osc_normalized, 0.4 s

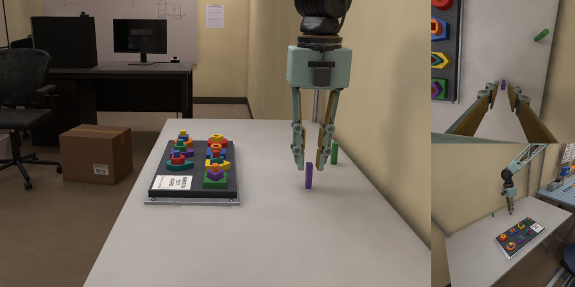R 903 67 71, 0 0 -100, 83 -56 0, 30. Base. Camera 246 -591 378, 51 81 -29, 85 -53 1

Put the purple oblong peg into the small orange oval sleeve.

[0.006, -0.003, -0.008, 0.000, 0.001, -0.007, 1.00, 0.000, 0.000, 0.000]
